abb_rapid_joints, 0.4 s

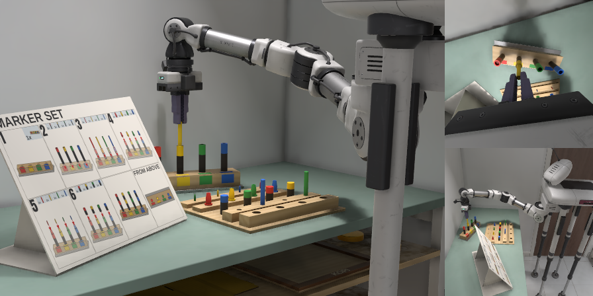R joints 30 105 -85 56 -79 103 -151, 879 -4 185, -1 1 -100, -1 -100 -1, 9. Torso joints 565. Base. Camera -597 1136 429, 74 -65 -17, -66 -76 1
MoveAbsJ [29.8,105.3,-84.8,56.4,-79.0,103.0,-151.0], vmax, fine, tool0;
g_MoveTo 9.1;
Set_torso [565.1];
Set_base [0.0,0.0,0.0];

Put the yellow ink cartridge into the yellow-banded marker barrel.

MoveAbsJ [31.7,101.9,-86.2,60.9,-80.4,99.3,-149.2], vmax, fine, tool0;
g_MoveTo 8.2;
Set_base [0.0,-0.1,0.0];
